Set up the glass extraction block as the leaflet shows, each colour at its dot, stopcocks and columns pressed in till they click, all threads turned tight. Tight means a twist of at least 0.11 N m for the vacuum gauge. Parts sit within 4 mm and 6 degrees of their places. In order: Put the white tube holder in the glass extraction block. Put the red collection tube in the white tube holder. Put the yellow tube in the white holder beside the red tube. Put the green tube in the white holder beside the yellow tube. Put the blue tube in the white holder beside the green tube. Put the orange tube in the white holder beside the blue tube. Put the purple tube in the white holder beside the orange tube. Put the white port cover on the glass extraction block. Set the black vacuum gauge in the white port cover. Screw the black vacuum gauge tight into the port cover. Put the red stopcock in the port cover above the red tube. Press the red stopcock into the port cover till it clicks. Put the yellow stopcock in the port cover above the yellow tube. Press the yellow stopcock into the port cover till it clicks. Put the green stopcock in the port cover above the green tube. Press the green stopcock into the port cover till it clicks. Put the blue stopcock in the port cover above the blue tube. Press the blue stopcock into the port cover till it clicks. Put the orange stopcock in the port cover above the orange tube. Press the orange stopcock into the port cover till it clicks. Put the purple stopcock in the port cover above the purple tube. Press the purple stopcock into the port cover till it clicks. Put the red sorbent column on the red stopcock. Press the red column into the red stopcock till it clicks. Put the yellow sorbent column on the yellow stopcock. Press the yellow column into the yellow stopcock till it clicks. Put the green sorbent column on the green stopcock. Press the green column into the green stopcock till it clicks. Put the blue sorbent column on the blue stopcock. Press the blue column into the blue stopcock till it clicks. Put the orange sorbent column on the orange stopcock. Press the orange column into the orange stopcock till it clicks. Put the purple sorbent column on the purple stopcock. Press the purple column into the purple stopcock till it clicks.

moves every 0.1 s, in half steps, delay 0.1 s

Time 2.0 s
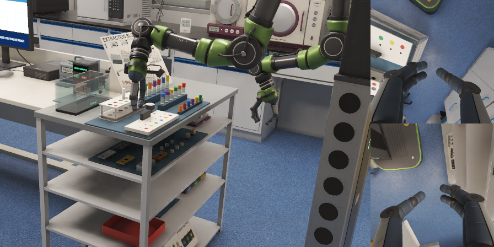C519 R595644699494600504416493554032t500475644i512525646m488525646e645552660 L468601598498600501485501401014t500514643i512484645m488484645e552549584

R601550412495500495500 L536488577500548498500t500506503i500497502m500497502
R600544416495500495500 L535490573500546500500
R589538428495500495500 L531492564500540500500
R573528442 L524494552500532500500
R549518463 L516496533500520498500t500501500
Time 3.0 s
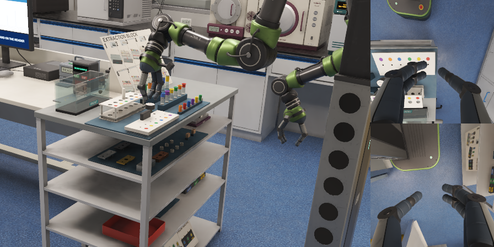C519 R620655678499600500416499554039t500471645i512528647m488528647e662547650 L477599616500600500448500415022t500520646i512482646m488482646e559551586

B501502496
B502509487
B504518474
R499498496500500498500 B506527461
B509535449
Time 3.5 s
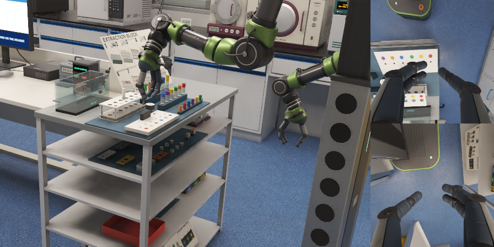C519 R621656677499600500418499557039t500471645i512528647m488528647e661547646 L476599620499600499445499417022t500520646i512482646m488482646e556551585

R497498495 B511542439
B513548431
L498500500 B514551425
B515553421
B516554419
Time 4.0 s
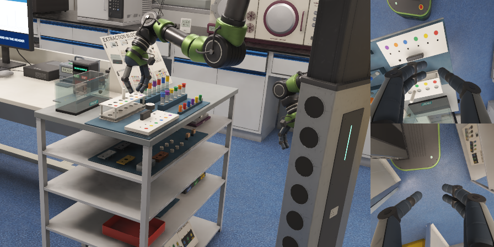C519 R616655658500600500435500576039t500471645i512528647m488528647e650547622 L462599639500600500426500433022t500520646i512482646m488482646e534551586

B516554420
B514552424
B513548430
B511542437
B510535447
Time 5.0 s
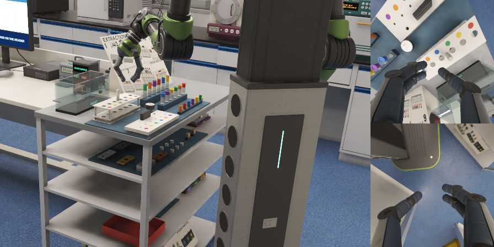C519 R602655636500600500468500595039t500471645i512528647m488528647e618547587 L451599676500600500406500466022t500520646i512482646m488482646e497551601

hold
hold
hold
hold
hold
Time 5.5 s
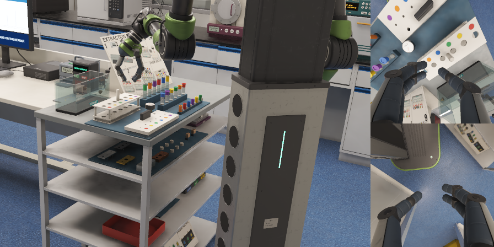C519 R603655636500600500468500595039t500471645i512528647m488528647e618547587 L452599676500600500406500466022t500520646i512482646m488482646e497551601

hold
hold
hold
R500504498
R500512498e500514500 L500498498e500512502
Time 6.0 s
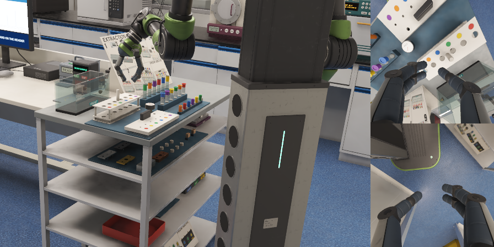C519 R603655636500600500468500595039t500471645i512528647m488528647e618547587 L452599676500600500406500465022t500520646i512482646m488482646e497551601

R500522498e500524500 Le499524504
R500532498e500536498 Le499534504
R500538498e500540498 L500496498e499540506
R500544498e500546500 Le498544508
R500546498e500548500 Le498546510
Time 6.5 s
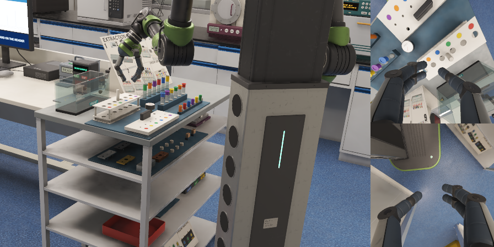C519 R603661636500600500468500595039t500471645i512528647m488528647e618552587 L452599676500600500406500466022t500520646i512482646m488482646e497556601

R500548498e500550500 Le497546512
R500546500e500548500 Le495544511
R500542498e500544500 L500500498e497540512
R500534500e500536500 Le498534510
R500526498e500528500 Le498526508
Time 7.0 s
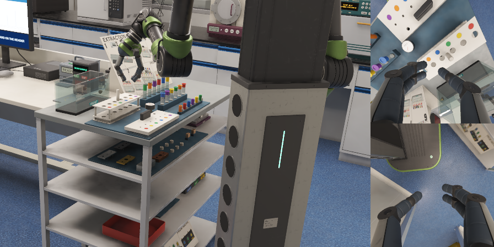C519 R603671636500600500468500595039t500471645i512528647m488528647e618562588 L452599676500600500406500465022t500520646i512482646m488482646e497565603

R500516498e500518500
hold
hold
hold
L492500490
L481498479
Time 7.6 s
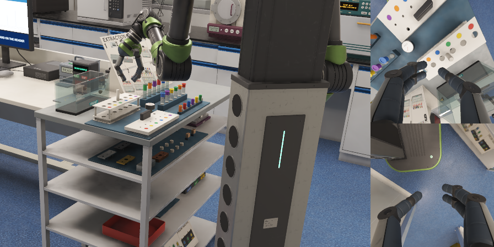C519 R603674636500600500468500595039t500471645i512528647m488528647e618565587 L452599676500600500406500465022t500520646i512482646m488482646e496569604

L468498465
L460500455
L461502457500498500500
L468504465
L481502479
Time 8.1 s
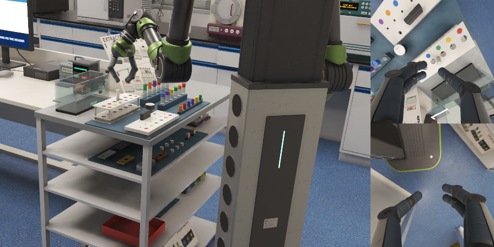C519 R603674636500600500468500595039t500471645i512528647m488528647e618565587 L446599669500600500406500465022t500520646i512481646m488481646e496569600

L493502488500500500500
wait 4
L500498498
hold
L501498496
hold
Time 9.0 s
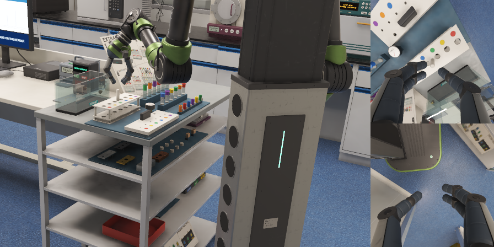C519 R603674636500600500468500595039t500471645i512528647m488528647e618565587 L443599667500600500406500465022t500520646i512481646m488481646e496570599

hold
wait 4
L502512500
L502526500
L502540500
L500544498
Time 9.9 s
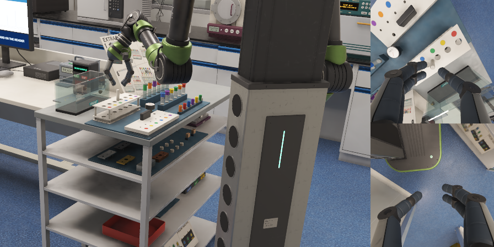C519 R603674636500600500468500595039t500471645i512528647m488528647e618565587 L443602667500600500406500465022t500520646i512481646m488481646e496570599

L500544498
L500538498
L500524498
hold
hold
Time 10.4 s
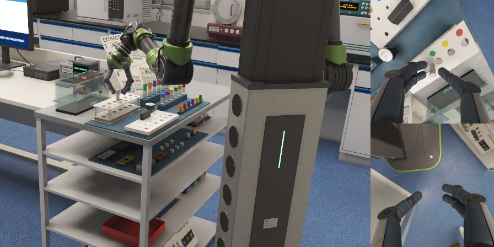C519 R603674636500600500468500595039t500471645i512528647m488528647e618565587 L443610667500600500406500465022t500520646i512481646m488481646e497570597

L500500498
hold
Lt500496500i500504500m500504500
Lt500495500
Lt500495500i500505500m500505500
Lt500495500i500505500m500505500
Lt500495500i500505500m500505500
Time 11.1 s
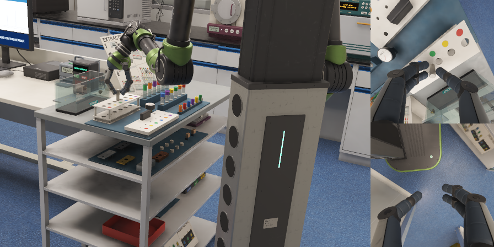C519 R603674636500600500468500595039t500471645i512528647m488528647e618565587 L443610667500600500406500465013t500515646i512486646m488486646e497570597

Lt500499500i500505500m500505500
Li500505500m500505500
Li500505500m500500499
Li500505500m500500499
Lt500496498i500501499m500503499
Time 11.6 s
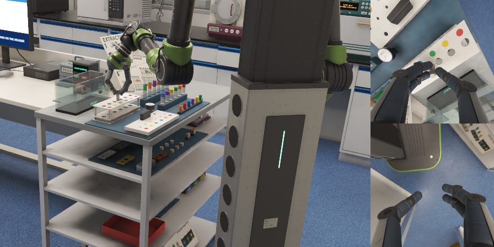C519 R603674636500600500468500595039t500471645i512528647m488528647e618565587 L443610667500600500406500465007t500515646i512493647m488489647e497570597

Lt500492497i500502498m500507498
Lt500493498
L502496499t500495499i500500499m500505499
L502482499i500499500
L502468499m500505498
L500458498t500496498m500506497
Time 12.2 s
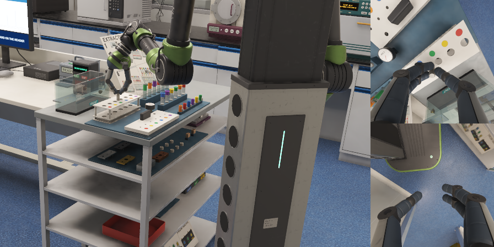C519 R603674636500600500468500595039t500471645i512528647m488528647e618565587 L443610667500600500406500465004t500513646i512495645m488489647e497570597

L500458498
L500468498m500507497
Lt500495498i500501500m500508497
Li500502500
Lt500494497m500509496
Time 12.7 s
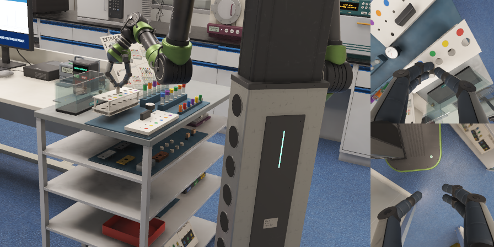C519 R603674636500600500468500595039t500471645i512528647m488528647e618565587 L443603667500600500406500465003t500512645i512495645m488489647e496570598

Lt500493497i500503499m500510496
L500494498t500492497m500511496
L500480498
L500464500
L496442501
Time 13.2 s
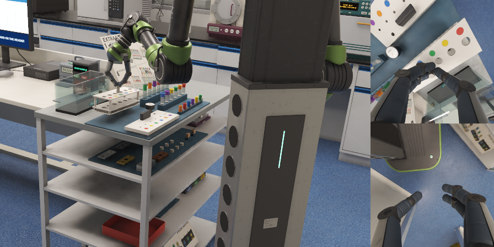C519 R603674636500600500468500595039t500471645i512528647m488528647e618565587 L443601667500600500406500465001t500511645i512498644m488489647e496570598

L488426505
L474410514
L458402527500500498500
L436408541500502498500m500512495
L416420553
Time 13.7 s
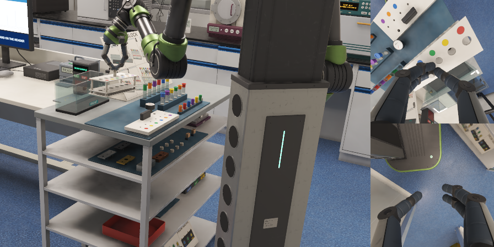C519 R603674636500600500468500595039t500471645i512528647m488528647e618565587 L438585670501600500406501465001t500511645i512498644m488489647e492568606

L399440563502502499500
L392458567502502499500
L393478566502502499500
R502500499 L399492563502502499500
L412500554
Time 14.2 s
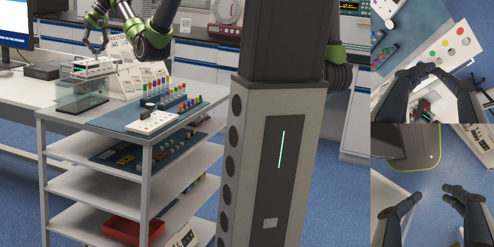C519 R603674636500600500468500595039t500471645i512528647m488528647e618565587 L417575684503600501406503466001t500511645i512498644m488489647e477558624

L427506545504502499500
L448510534
L465514524
L482510512t500494498m500513494
hold
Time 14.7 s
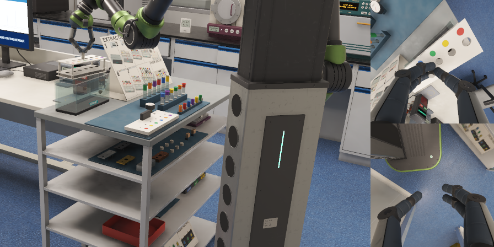C519 R603674636500600500468500595039t500471645i512528647m488528647e618565587 L404577692504600502406504467001t500511645i512498644m488489647e467549632

L500498500
hold
hold
hold
hold
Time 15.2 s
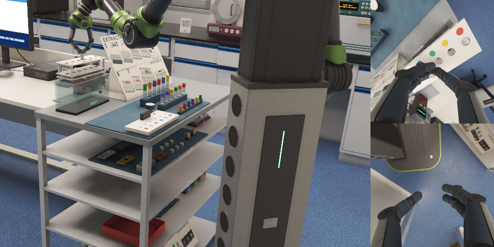C519 R603674636500600500468500595039t500471645i512528647m488528647e618565587 L402578693504600503406504467001t500512645i512498644m488489647e467549632

hold
hold
hold
hold
L504496499
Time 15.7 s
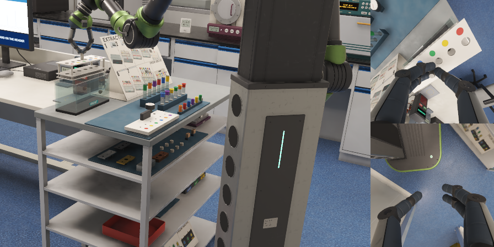C519 R603674636500600500468500595039t500471645i512528647m488528647e618565587 L402578693504600503406504468001t500512645i512498644m488489647e467549632

hold
hold
hold
hold
hold
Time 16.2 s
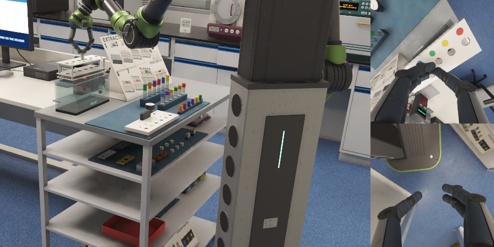C519 R603674636500600500468500595039t500471645i512528647m488528647e618565587 L403578693504600503406504467001t500512645i512498644m488489647e467549632

L501496494501494502500
L502498492503490503500
L501498494503490503500
hold
L502496499
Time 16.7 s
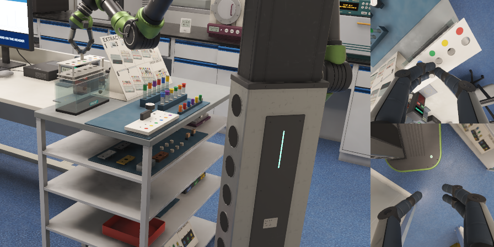C519 R603674636500600500468500595039t500471645i512528647m488528647e618565587 L403578693502600504407504464001t500512645i512498644m488489647e467549631

hold
hold
hold
hold
hold
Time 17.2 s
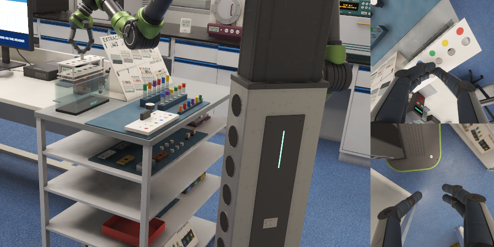C519 R603674636500600500468500595039t500471645i512528647m488528647e618565587 L403578693502600504407503463001t500512645i512498644m488489647e467549631

hold
hold
hold
L507504496501500502500
L510514492
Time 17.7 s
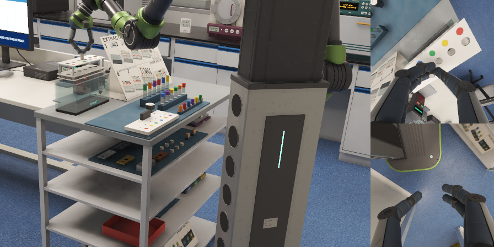C519 R603674636500600500468500595039t500471645i512528647m488528647e618565587 L403578693502600504407503463001t500512645i512498644m488489647e467549631

L510522492
L507522496
hold
L502506499
hold
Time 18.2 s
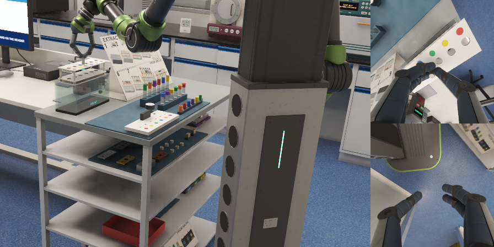C519 R603674636500600500468500595039t500471645i512528647m488528647e618565587 L404582692501600505407503463001t500512645i512498644m488489647e469551630

hold
hold
L502512499
L502530499
L502552499
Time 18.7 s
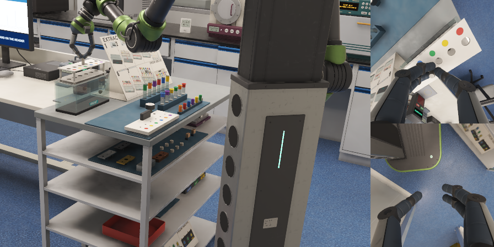C519 R603674636500600500468500595039t500471645i512528647m488528647e618565587 L404583692501600505407503463001t500512645i512498644m488489647e469552630

L502560499
L503566497
L503568497
L502568499
L502566499
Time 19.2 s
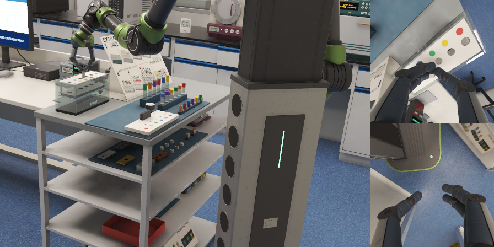C519 R603674636500600500468500595039t500471645i512528647m488528647e618565587 L404597692501600504407503463001t500512645i512498644m488489647e471553627

L502558499
L502548499
L500530498
hold
hold
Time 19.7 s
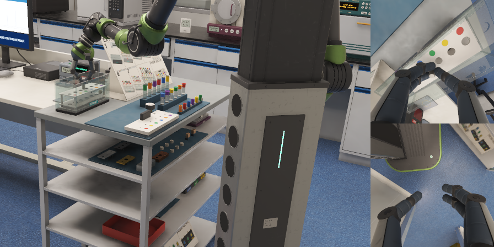C519 R603674636500600500468500595039t500471645i512528647m488528647e618565587 L404608692501600504407503463001t500512645i512498644m488489647e471554627

hold
Lt500495499m500510496
L502496499t500498500m500503499
L502494499t500501500i500499500m500499500
L502490499t500502499i500497500m500498500
L504474499t500503499i500496500m500497499
L508454502500502500500t500504499i500495500m500496499
L528438511500506502500t500506500i500489502m500495500
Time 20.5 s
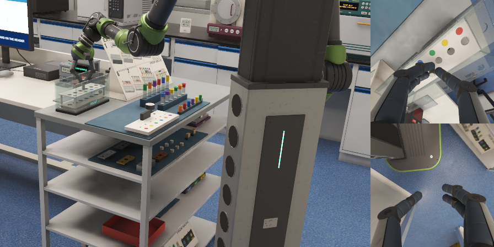C519 R603674636500600500468500595039t500471645i512528647m488528647e618565587 L404607692501600505407503463006t500514645i512496644m488487647e471554627

L554436524498512501500t500504500i500489502
L587448539498520501500i500491502
L609464550498524501500i500495501
L623482558498528500500i500497501
L627492561498528500500
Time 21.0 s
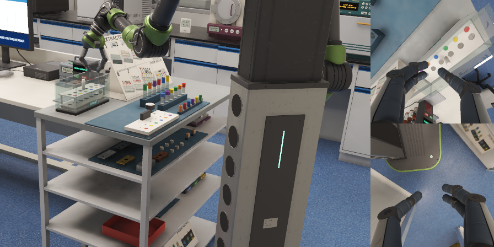C519 R603674636500600500468500595039t500471645i512528647m488528647e618565587 L413597697500600504405501470019t500519645i512484646m488482647e477556628

L627502561498528500500
L627508559498528501500
L627514559498528500500
L625516559498528500500
L625518561500528500500
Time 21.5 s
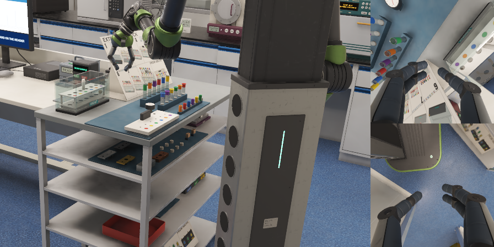C519 R603674636500600500468500595039t500471645i512528647m488528647e618565587 L440596710500600502400500490020t500519645i512482647m488482647e488557631

L623518560500528500500
L622522558500528500500
L614522554498526500500
L594520543498522500500
L570516532500516500500
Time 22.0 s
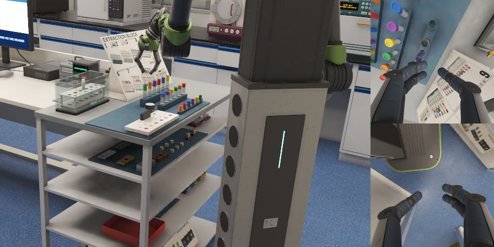C519 R603674636500600500468500595039t500471645i512528647m488528647e618565587 L469601724500600500401500513020t500519645i512482647m488482647e497555636

L539510516
L519502507
hold
hold
hold
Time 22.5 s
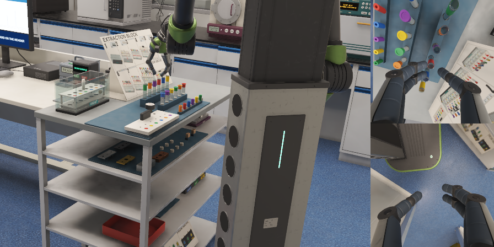C519 R603674636500600500468500595039t500471645i512528647m488528647e618565587 L478604729500600500402500520020t500519645i512482647m488482647e500553639

hold
hold
L497500497
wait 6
L500514500
L502528500
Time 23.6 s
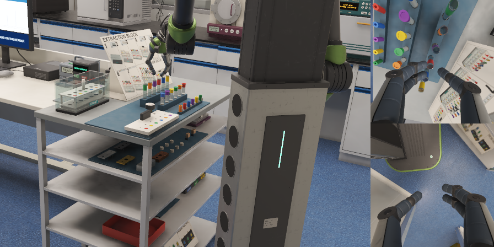C519 R603674636500600500468500595039t500471645i512528647m488528647e618565587 L478604729500600500402500520020t500519645i512482647m488482647e500553639

L502540500
L500540498
L500528498
hold
hold
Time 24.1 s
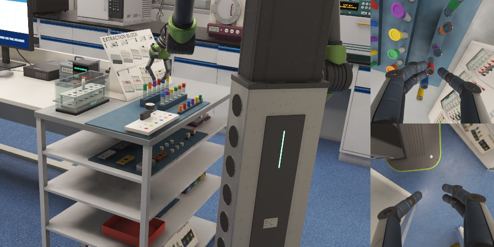C519 R603674636500600500468500595039t500471645i512528647m488528647e618565587 L478610729500600500402500520020t500519645i512482647m488482647e500553639

hold
Lt500497501i500504500m500505500
Lt500496501i500505500
Lt500496500i500505500m500506500
Lt500494500i500505500m500506500
Lt500494500i500505500m500506500
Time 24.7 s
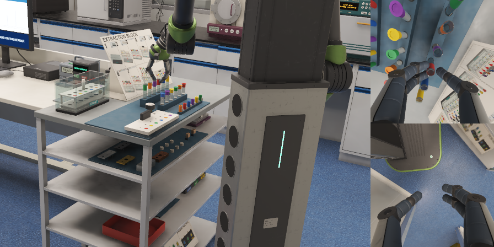C519 R603674636500600500468500595039t500471645i512528647m488528647e618565587 L478611729500600500402500520012t500516646i512486647m488487647e500553639

Lt500495500i500505500m500506500
Lt500498499i500502499m500502499
Lt500495497i500505497m500504497
L499496498t500493496i500505497m500505497
L499476498
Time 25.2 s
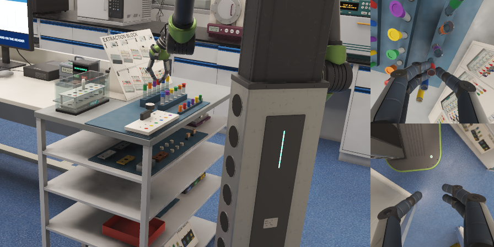C519 R603674636500600500468500595039t500471645i512528647m488528647e618565587 L478611729500600500402500520006t500513646i512489647m488490647e500553639

L500448498i500506498m500505498
L500412498
L497388495
L483378487
L463382474
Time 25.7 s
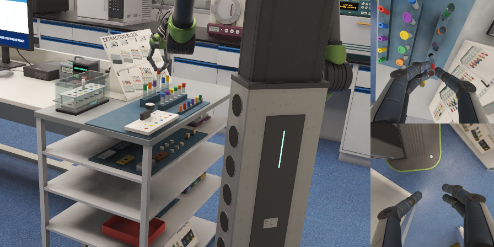C519 R603674636500600500468500595039t500471645i512528647m488528647e618565587 L478597729500600501402500520005t500512645i512489646m488491646e500553639

L437400455
L412420439
L395442428498498500500
L387456424
L384470421
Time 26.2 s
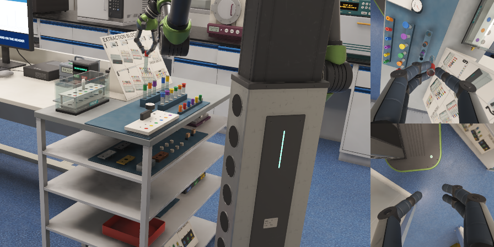C519 R603674636500600500468500595039t500471645i512528647m488528647e618565587 L462578718500600501402500519005t500512645i512489646m488491646e495554636

L382478419
L382486419500498500500
L382492419
L382496419
L381500418500498502500
